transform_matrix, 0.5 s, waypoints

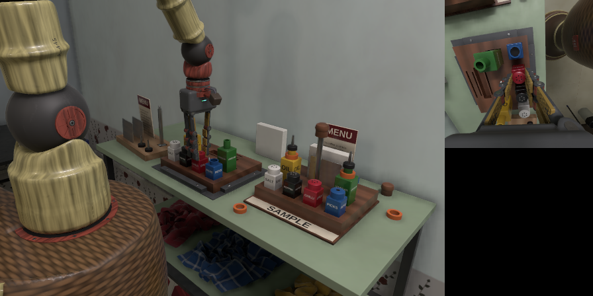R 442 -5 94, 0 0 -100, -95 32 0, 30. Base. Camera -282 -546 460, 78 50 -37, 54 -84 1
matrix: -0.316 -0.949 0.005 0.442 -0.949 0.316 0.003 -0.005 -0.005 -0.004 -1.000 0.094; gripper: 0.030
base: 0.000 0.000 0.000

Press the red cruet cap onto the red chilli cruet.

matrix: -0.316 -0.949 -0.006 0.442 -0.949 0.316 0.005 -0.005 -0.003 0.007 -1.000 0.100; gripper: 0.021
